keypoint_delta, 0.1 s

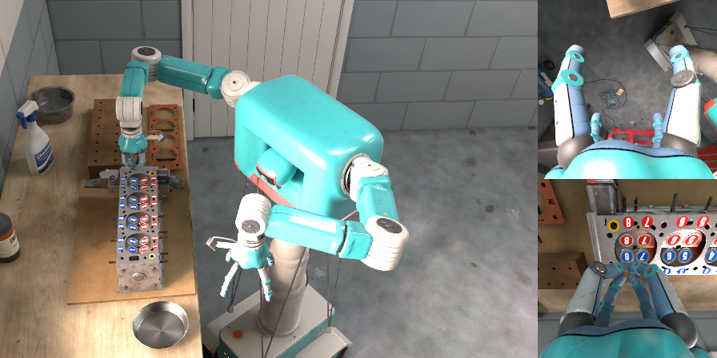R -319 1243 1377, 0 100 -1, -60 0 -80, 4, tips 0 -10 122, 8 0 123, 0 8 123, -10 0 123. L 37 1130 878, 0 100 0, -66 0 75, 126, tips 0 73 123, 73 0 123, 0 -73 123, -73 0 123. Base. Camera 1441, 5 68 73, 100 -8 0

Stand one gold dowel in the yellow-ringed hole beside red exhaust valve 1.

R517500440498500496503500503t500512493i480500487m500481487r520500488 L500500500 B500500500
